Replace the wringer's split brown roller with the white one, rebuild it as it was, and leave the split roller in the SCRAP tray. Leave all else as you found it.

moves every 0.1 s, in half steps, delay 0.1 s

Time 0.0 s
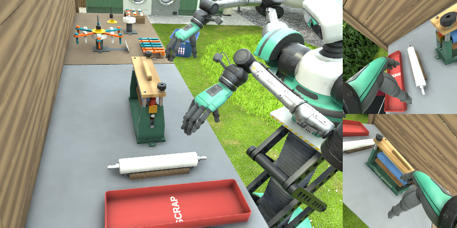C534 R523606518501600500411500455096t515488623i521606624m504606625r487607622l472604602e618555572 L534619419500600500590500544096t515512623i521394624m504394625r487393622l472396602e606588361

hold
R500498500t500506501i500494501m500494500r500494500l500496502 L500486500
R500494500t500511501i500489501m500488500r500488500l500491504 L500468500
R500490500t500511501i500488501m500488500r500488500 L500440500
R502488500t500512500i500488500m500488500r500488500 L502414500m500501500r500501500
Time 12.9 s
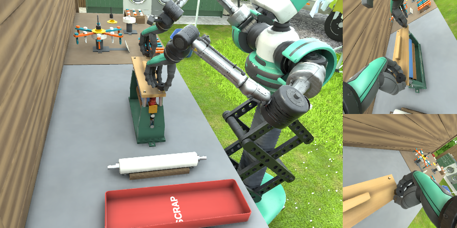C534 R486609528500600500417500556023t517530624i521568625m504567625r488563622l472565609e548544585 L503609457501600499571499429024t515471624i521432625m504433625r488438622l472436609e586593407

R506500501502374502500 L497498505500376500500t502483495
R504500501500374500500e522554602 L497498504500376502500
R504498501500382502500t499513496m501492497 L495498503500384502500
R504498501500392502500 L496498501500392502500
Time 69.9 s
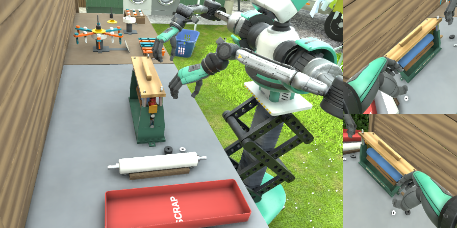C534 R506614534506598480414495449041t515519624i521574626m504574626r488575622l472576609e562580632 L523613459498598520599504490046t515483624i521423626m504421625r488424622l473422610e616576395

R457438428486524491500t500501500i500497500m500499500 L433438550517476497500t500498500m500505500
R438462424486524491500t500502500i500498500 L415462546517478497500t500496500i500502500m500500499
R427482426487522491500t500505500i500496500m500498500 L404480542515478499500t500499500i500501500m500501500
R424494430489520492500t500501500i500499500m499500500 L403494537513480498500
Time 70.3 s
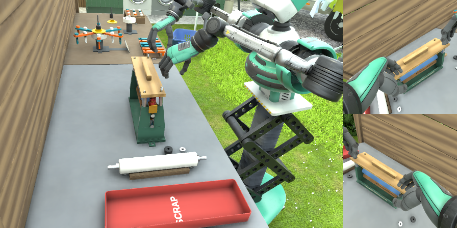C534 R498601519508595470406497465037t515520624i521573626m504572625r488573622l472575609e551573620 L510600470496595530600502507037t515479624i521428626m504427625r488427622l472424610e602567401

R435498440491516494500e462488435 L416500530511484498500t500501500e438484545
R452500456493512496500i500501500m500501500 L438502522508488500500
R472500476494508501500 L465500513506492501500
R488500489 L487500505
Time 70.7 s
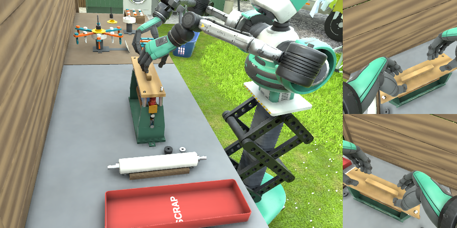C534 R485600506510592463403501476035t515522624i521572625m504572625r488573622l472575609e543570607 L493599477494593537598499519036t515479624i521428626m504427625r488427622l472425610e588563410

hold
R500500500500500500500 L500498500500500502500
hold
hold
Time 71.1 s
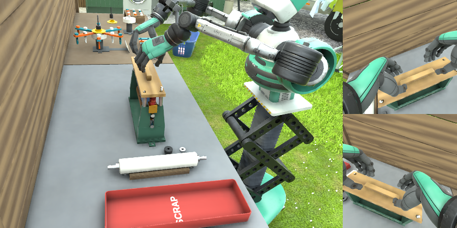C534 R484600505508592461402500478036t515521624i521572625m504572625r488573622l472575609e542570605 L491599478493592538598499521036t515479624i521428626m504427625r488427622l472425610e587563411

hold
R502516502 L500516498
R502530500502500498500 L498532498
R502536500 L498540498
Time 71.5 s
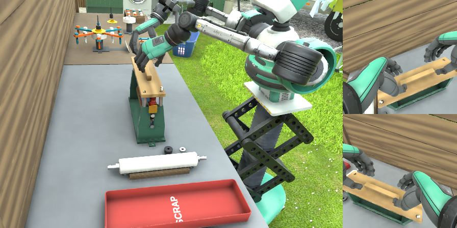C534 R484601505508592461402500478036t515521624i521572625m504572625r488573622l472575609e542571605 L491600477492592538598500521036t515479624i521428626m504427625r488427622l472425610e587564411

R500532498 L498536498
R502530500 L500530500
R502524500 L500526500
R502514500 L502516500
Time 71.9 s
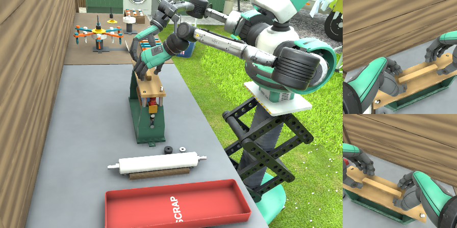C534 R484608505509592462402501478036t515521624i521572625m504572625r488573622l472575609e541573606 L490608477492592538598500521036t515479624i521428626m504427625r488427622l472425610e586567410

R500506500
hold
Rt500502500i500497500m500497500r500497500l501497500 Lt500497500i500503500m500503500r500503500l500501500
Rt500504500i500495500m500495500r499495500l501495500 Lt500495500i500505500m500505500r500505500l500503500
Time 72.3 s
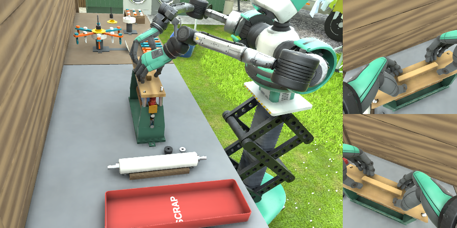C534 R484610505509592462402501478036t515522624i521572625m504572625r488573621l472575609e541574606 L490610477492592538598500520036t515479624i521428626m504428625r488427622l472425610e586568410

Rt500504500i500495500l500495500 Li500505500m500505500r500505500l500504500
Rt500504500i500495500m500495500r500495500l500495500 Lt500496500i500506500m500505500r500505500l500504500
Rt500504500i500495500m500495500r500495500l500495500 Lt500496500i500506500m500505500r500505500l500504500
Ri500495500m500495500r500495500l500495500 Lt500496500i500506500m500505500r500505500l500505500
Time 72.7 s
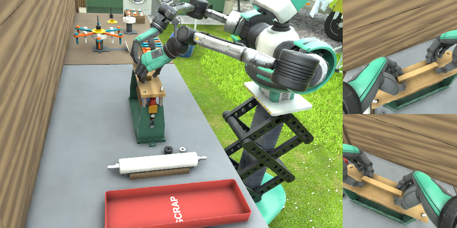C534 R484610505509592462402500478025t515526624i521566625m504566625r488568621l472569609e541574606 L490610477492592538598500521024t515474624i521435626m504434625r488432622l472429610e586568410

Rt500504500i500495500m500495500r500495500l500495500 Lt500496500i500506500m500505500r500505500l500505500
Rt500504500i500495500m500495500r500495500l500495500 Lt500496500i500502500m500505500r500505500l500506500
Rt500504500i500495500m500495500r500496500l500495500 Lt499496500m500505500r500505500l500506500
Rt500503499i500498499m500499499r500494500l500494500 Lt500496499i500504499m500501500r500507500l500508500
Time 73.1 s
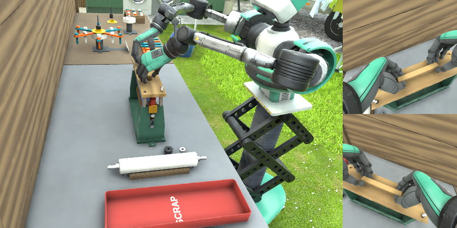C534 R484610505509592462402500478016t515529624i521560626m504560626r488563621l472563609e541574606 L490610477492592538598500521016t515470625i521439626m504439626r488438622l472435610e586568410

Rt501512496i500494497m500497498r500494500 Lt501487496i500510497m500503498l500507500
Rt502522492i499489495m500495497 Lt502479492i499514495m500505497r500505500
R502498500t502524491i499487495m500494497r499499501 L500498500t502482494i499511496r499501500
R500486500t502524491m500493497 L500486500t502482494i499512496m500505498r499501500l501502500
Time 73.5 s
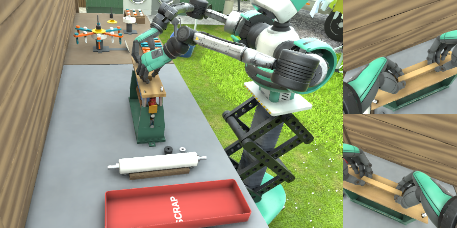C534 R484610505509592463403501478013t515532624i521559625m504560625r488557621l472558609e541574606 L490610477492592538598500520013t515468624i521441626m504440625r488445622l472443610e586568410

R500474500i500486495m500492497r500500501l500499500 L498472500e503482505
R500462500 L500462500t502482494i500513496m501506498e503482505
R502458500t502515495i500489496m501494497 L504458501t502483495e503484505
R502458500e501482496 L502460500
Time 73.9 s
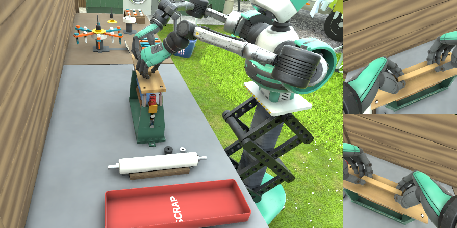C534 R484605505509592463402501478013t515533623i521560625m504560625r488556622l472557609e541573606 L490605477492592538598500521013t516468624i521440626m504440625r487445621l473444610e586565411

R506460501t502516495m501493497e506480499 L506462501500500502500t501481494r500500501
R533472507498500502500t502519493i499487495 L533474509t501479492i498514494m500507497
R565488513t502522492i499486495m500492497 L564490515500500502500t501483494i498512495m500506497
R594494517499500504500t502523492 L592494521499500504500t502480493i499514495
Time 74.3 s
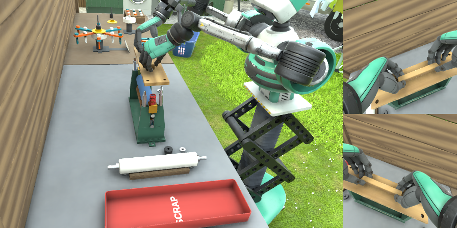C534 R488599506509592462402500478013t515532624i521560625m505560625r488556622l472557609e543569606 L494599478492592538598500521013t515468624i521441626m504440626r487446622l473445610e588563411

R608498520499500504500i500485495m500491497r499499500l500499500e533498550 L608498522499500504500t502478492i500515495m500507497
R608516520499500504500e534504552 L608516522499500504500t503475491i499516494m500508497
R596540518500500502500e530508543 L596540521
R567574512 L564574515
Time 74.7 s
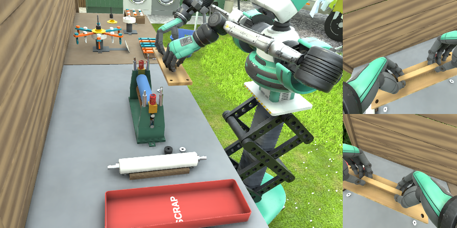C534 R508600510505592462402497479013t515532624i521560626m504560626r487555622l472556609e549570616 L515600482488592537598504521012t515468624i521441626m504440626r487446622l473445610e599563404

R534600505 L533598509500502500500t503477491r500501499e507534485
R512614500 L511614504e493534493
R506614499m500492496r501499500 L504616501e486534497
R506614501 L504614501e482538496
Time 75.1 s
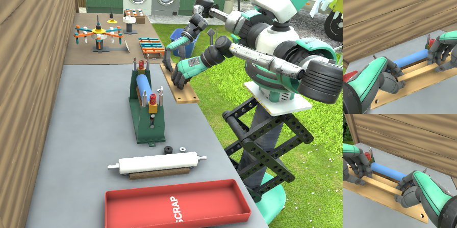C534 R515620511505592462402497479012t515532624i522560626m504560626r487555622l472556609e551576621 L521620484488592537598504521012t514468624i520440626m504440626r487447621l473445610e601570401

R506612501 L504614503
R504610501 L504610503
R502602498 L502602500e478544506
R502582498 L502580500e483532505
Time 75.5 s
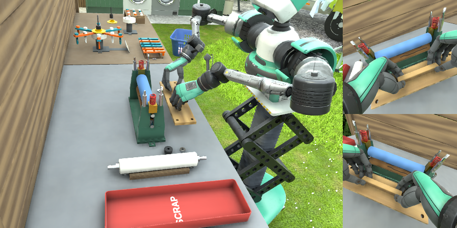C534 R516644512506592462402497478012t515532624i522560626m504560625r488554622l472556609e549585621 L522644484489592537598504520012t514468624i520440626m504440626r487447621l473445610e597579400

R502556500 L502556500e487524505
R502528500 L502528500e493516503
L500508500e498506502
Le498500502
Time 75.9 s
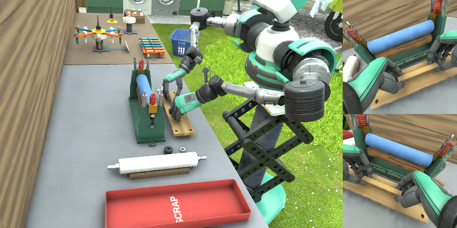C534 R516654512506592462402497478012t516532624i522560626m504560625r488554622l472556609e548591619 L522654484489592537598504520012t514468624i520440626m504440626r487447621l473445610e595584401

hold
hold
hold
R500510500498498502500 L500508502500498500500
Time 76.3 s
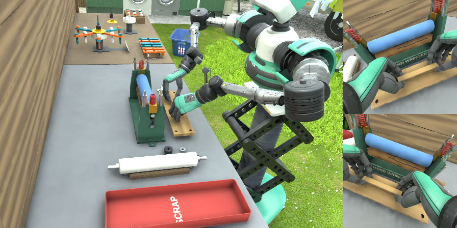C534 R516654512506592462402497478012t516532624i522560626m504560625r488554622l472556609e548591619 L522654484488592537598504520012t514468624i520440626m504440626r487447621l473445610e595584401

R498520500 L500518502500496500500
R498522500500498500500 L502522502
R498518500500498500500 L500518500
R500516500 L500516500
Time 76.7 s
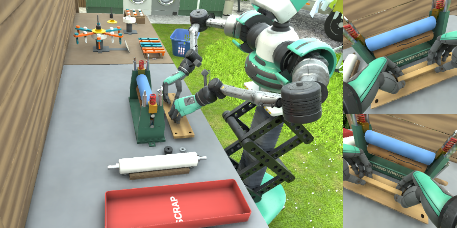C534 R515658512506592461403496477012t515532624i522560626m504560625r488554622l472556609e548593619 L522657484488592537597504522012t514468624i520441626m504440626r487447621l473445610e594586402

R500514500t501517494i499488496m501494497e497500495 L500512500t503482494i500512495m500506497
R500508500t500506498i500496499m500498499 L502508502t501494499i500504499m500502499
Rt500499500i500501500m500501500l500501500 Lt500501500i500499500m500499500
Rt500499500i500501500r500502500l500502500 Lt500501500i500499500m500499500r500498500l500498500
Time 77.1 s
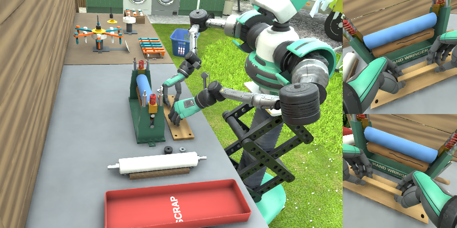C534 R515660512506592461403496477014t515531624i522560626m504560625r488554622l472556609e548593619 L522660484488592537597504522014t514468624i519440626m503439626r487447621l473445610e593587402

Rt500498500i500502500m500502500r500503500l500503500 Lt500502500i500498500m500498500r500497500l500497500
Rt500498500i500502500m500502500r500504500l500503500 Lt500502500i500498500m500498500r500496500l500496500
Rt500495500i500506500m500507500r500509500l500507500 Lt500505500i500493500m500494500r500492500l500493500
Rt500491500i500510500m500510500r500517501l500513500 Lt501510500i500489500m500490500r500485500l500484500
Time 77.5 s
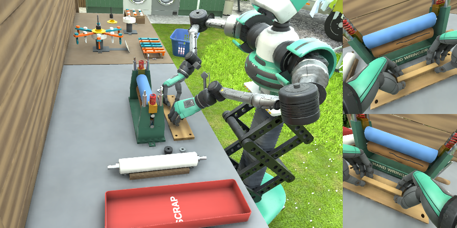C534 R515660512506592461403496477019t515529624i522563626m504563626r488556621l472559609e548593619 L522660484488592537597504522018t514471624i519437626m503437626r487443621l473441610e593587402

Rt500493501r500516500 Lt501508500i501491499l499486500
Rr500513500l500511500 Lt501505500r500490500l500489499
R500500500t500499500r500513499 Lt500501500r500495500
Rr500503500
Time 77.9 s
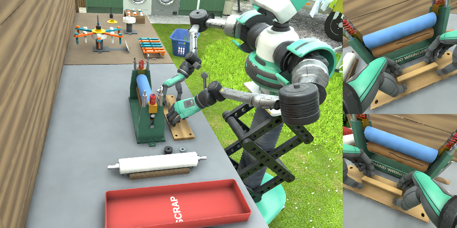C534 R515660512506592461403496477036t515521625i522572626m504572626r488574621l472573609e548593619 L522660484488592537597504522036t515479624i520428625m503428626r487429621l472426609e593587402

Rr500498500l501501500
hold
R502496500 L500496498
R502480500 L500480498
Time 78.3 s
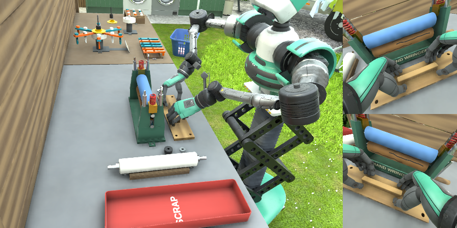C534 R515660512506592461403496477035t515522624i522572626m504572626r488574621l473575609e548593619 L522660484488592537597504522036t515479624i520427625m503428626r487427621l473425609e593587402

R500460502500496500500t500497500i499502499m500502499r499501501l500502500 L500460498498502500500t500502500i501498500m501497499r500497500l500498500
R496434509504484503500t500494500i499506499m500506499r499505501l500506500 L502434490495516503500t500506500i501494500m501494499r500494500l500494500e527458489
R492414521507468507500t500494500m500506500 L500414478491534504500
R488402530508454512500i500504500r500504500 L500402467489548506500
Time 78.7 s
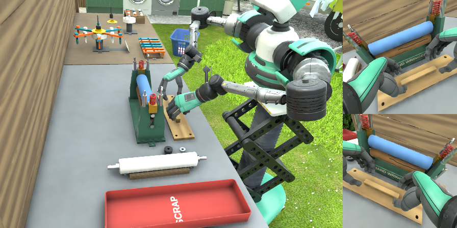C534 R515650513507593463405495470042t515518624i521576625m504575625r487576622l473578609e549590621 L522650482489593536599506515043t515482624i521424625m504424625r487423621l473421609e596583401

R487400534510446512500 L502402462487556505500
R485402534509442514500e534456525 L500402459484558507500
R483404533509442514500e525466519 L498402461484558507500
R481404535511442515500 L496402460486560507500
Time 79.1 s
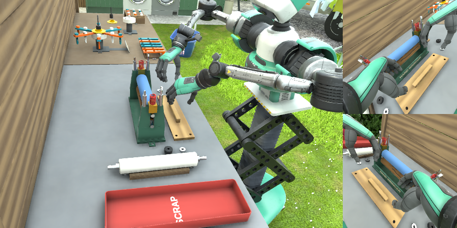C534 R512630520511596473424490436048t515516624i521578625m504578625r487579622l473580609e557580628 L522630474497596528597510476048t515485624i521421625m504422625r487421621l473419609e608573397

R479408534512438513500 L494408460484562507500
R466410528511436515500 L480412459484564507500
R452424523511434515500 L467426461484566507500
R436440516513434515500 L448442463484568507500e430480531
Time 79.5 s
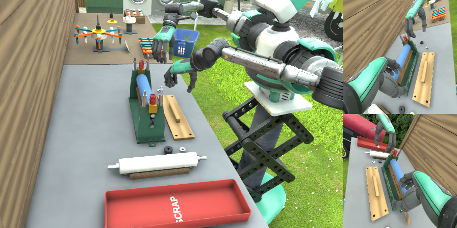C534 R506611527510598485459490409048t515516624i521578625m504578625r487579622l473580609e557576628 L520611465502598518577510436048t515485624i521421625m504422625r487421621l473419609e610571397

R421454506513434515500 L431456466484568509500
R411470498511438515500 L419472467484564509500
R409486494509444514500e438486395 L414486470484556507500
R424494493508456512500 L429492477489544506500
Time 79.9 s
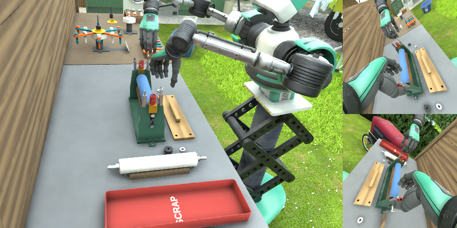C534 R489603528504600496504496400048t515516624i521578625m504578625r487579622l473580609e545573612 L505603458502600506539504408048t515485624i521421625m504422625r487421621l473419609e593568405

R446494495506470509500 L450494484493530505500
R473496501505486507500 L474496489495516503500
R492496500501496504500
hold
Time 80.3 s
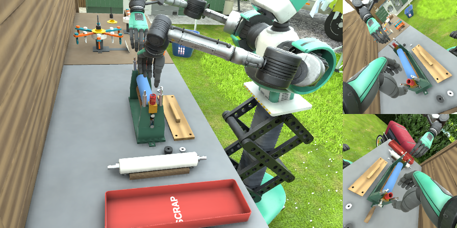C534 R480603527500600500523500403048t515516624i521578625m504578625r487579622l473580609e538572597 L496602455501600501521501402048t515485624i521421625m504422625r487421621l473419609e578569417

hold
hold
hold
hold
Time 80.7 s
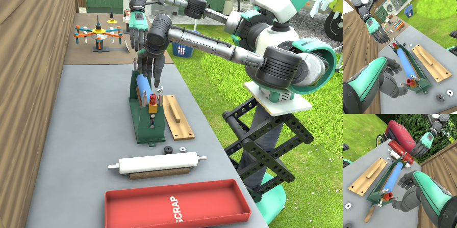C534 R479603527499600500523500403048t515516624i521578625m504578625r487579622l473580609e538572597 L496602455501600501521500402048t515485624i521421625m504422625r487421621l473419609e578569417

R502516502 L500516500
R500536502 L500536500e504508493
R500560500502500498500 L498560500498502502500e504518491
R498570500 L498570502e502522490
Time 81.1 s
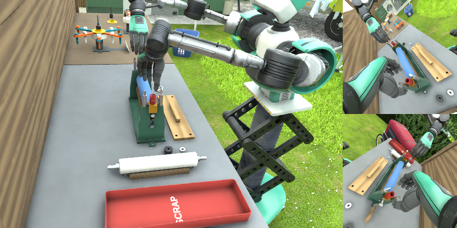C534 R479607527499600500523500403048t515516624i521578625m504578625r487579622l473580609e538573598 L496607455501600500521500402048t515485624i521421625m504422625r487421621l473419609e578570416

R500572500500500498500 L498572500e498528491
R500564500500500498500 L500562500e497522493
R500550500 L500548500500500500500
R500534500 L502534500
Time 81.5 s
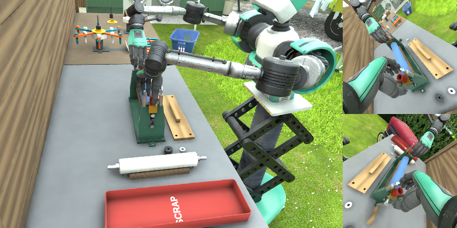C534 R479622527501600501523501403048t515516624i521578625m504578625r487579622l473580609e537579599 L496621455500600500520499402048t515485624i521421625m504422625r487421621l473419609e578575414

R502526500 L502528500
R502524500 L502524500
R502516500 L500514500
hold
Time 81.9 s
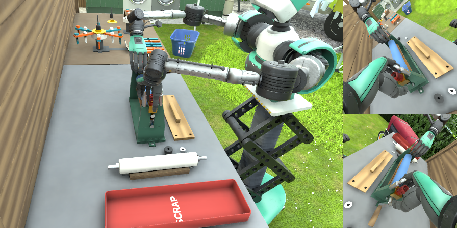C534 R479627527501600501523501403048t515516624i521578625m504578625r487579622l473580609e537582599 L496627455500600500520499402048t515485624i521421625m504422625r487421621l473419609e578577414

L500500500
R500498500t500504500i500498500m500497500r500497500l500498500 Lt500496500i500503500m500502500r500503500l500504500
Rt500509500i500492500m500492500r500491500l500492500 Lt500490500i500508500m500508500r500508500l500510500
Rt500513500i500488500m500488500r500488500l500489500 Lt500487500i500512500m500511500r500512500l500513500
Ri500488500m500489500r500489500l500489500 Lt500489500i500512500m500511500r500511500l500506500
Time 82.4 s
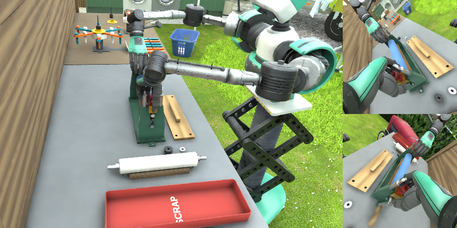C534 R479628527501600501523501403038t515521624i521574625m504573625r487574622l473576609e537582600 L496627455500600500520499402038t515479624i521426625m504426625r487426621l472425609e578578414

Rt500503500i500499500m500500499r500496500l500496500 Lt501497499i499501500m499500500r500505500l500503500
Rt501507498i500498499m500500499 Lt501493498i499503499m500500499
Rt502515495i500494498m501498498 Lt502485495i499506497m500502498
Rt502516495i500492498m501496499 Lt502483495i500510498m500504499
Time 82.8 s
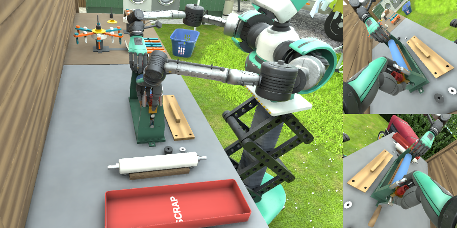C534 R479628527501600501523501403027t515528624i521570625m504570625r487567622l472569609e537582599 L496627455500600499520499402027t515472624i521431625m504430625r487433621l472431609e578578414

R500496500t501517495i500488497m500492498r500499500l500498500 L502496500t501482495i500512497m500506499l500501500
R502482500t501515496r500497500l500497500 L502482500t501484496r500502500l500503500
R502464500m500491498l500497500 L500464500m500507498
R502442500t501516495i499488497l500498500e501470494 L500442502t501483495i499513497r500503500
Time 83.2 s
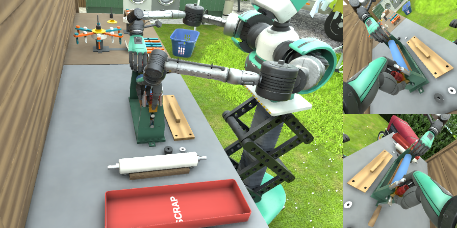C534 R479626527501600501523501403025t516529624i522569625m504569625r487565622l472567609e537582599 L496626454500600500520499402025t515471624i521431625m504430625r487434621l472432609e579577414

R502426500m501493498 L502426502
R502418500 L502418500e502464511
R502418500 L502418500e497462514
R500418500 L502418500
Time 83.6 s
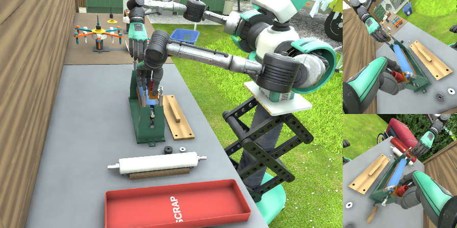C534 R479611527501600501523501403025t516529624i521569625m504569625r487564622l472566609e537576598 L496611455500600499520499402025t515471624i520431625m504431625r487436621l472434609e578572415

R506422499 L507422504
R542448496 L539446518
R580476496e528490563 L573474533e554486456
R605492497e537496579 L594492541e566492446
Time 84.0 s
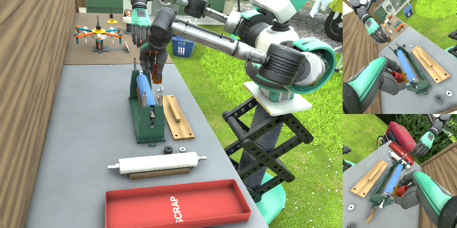C534 R484599527501600501523501403025t516529624i521569625m504569625r487564622l472566609e538571597 L500598457500600499520499402025t514471624i520431625m504431625r487436621l472434609e580566416

R607500497498500500500e536502573 L597498544e567498450
R595526497e534512564 L588522540502500500500e560506457
R576556497498500498500e526522552 L573552533
R549582498e521530539 L545580521
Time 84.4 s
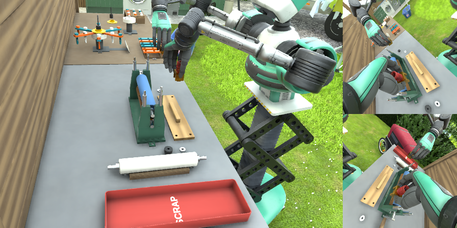C534 R505601527500600500522500403025t516529624i521569625m504569625r487564622l472566609e546571612 L519601465499600499520499402025t514471624i520431625m504431625r487436621l472434609e593566406

R525596499 L522594511502500498500
R512604500498500498500 L511604504
R508604502 L508604502
R508602502e504532511 L508602502502498500500
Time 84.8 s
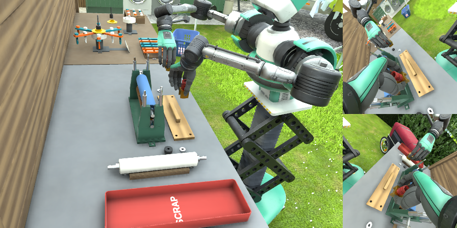C534 R510621527501600500522499403025t516529624i521569625m504569625r487564622l472566609e548578618 L524621468500600500520500402025t514471624i520431625m504431625r487436621l472434609e598572401

R508600502e503528507 L508602502e502530492
R508596500e501528504 L508598502e496526497
R506588501e500530502 L506590501e494526499
R504568501e500524502 L505570503e494522501
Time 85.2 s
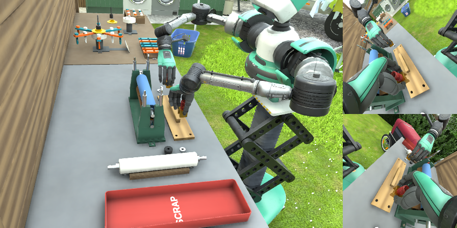C534 R511642527501600500522499403025t516529624i521569625m504569625r487564622l472566609e548585620 L525642468500600501521501402025t514471624i520431625m504431625r487436621l472434609e598579400

R504546501e500516500 L504546501
R502520500498500502500e500506500 L502520500
R502506500
L502500500
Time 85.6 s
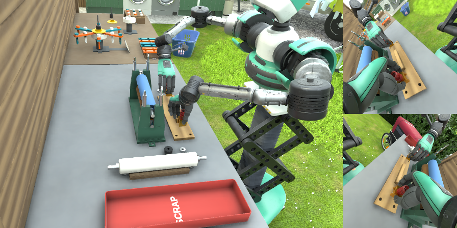C534 R512651527501600499523498403025t516529624i521569625m504569625r487564622l472566609e548588619 L526651468500600501521501402025t514471624i520431625m504431625r487436621l472434609e597582400

hold
hold
hold
R502508500500500502500 L502508498
R502518502 L502520498
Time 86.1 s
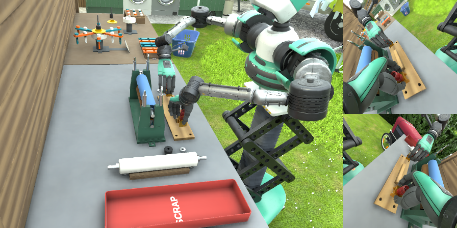C534 R512651527501600498522498403025t516529624i521569625m504569625r487564622l472566609e548588620 L526650468500600501521501402025t514471624i520431625m504431625r487436621l472434609e597583400

R502520502500500502500 L500522498
R500516502 L500518500t501483495i500512497
R500514502 L500516500
R500514500t501513496i500492498m500495498 L502514498t500487497i500509498m500505499
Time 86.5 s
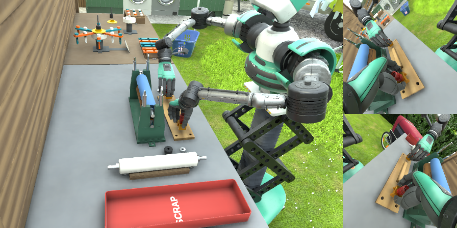C534 R512655527500600498522498403025t516529624i521569625m504569625r487564622l472566609e548590620 L526655468500600501521501402025t514471624i521431625m504431625r487436621l472434609e596584400

R500508500t500504499i500497499m500498499 L502508498t500496499i500503499m500502499
Rt500499500i500501500m500501500r500501500l500501500 Lt501500500i500499500m500499500r500499500l500499500
Rt500499500i500501500m500501500r500502500l500502500 Lt501501500i500498500r500498500l500498500
Rt500499500i500502500m500502500r500503500l500503500 Lt500502500i500498500m500498500r500497500l500497500
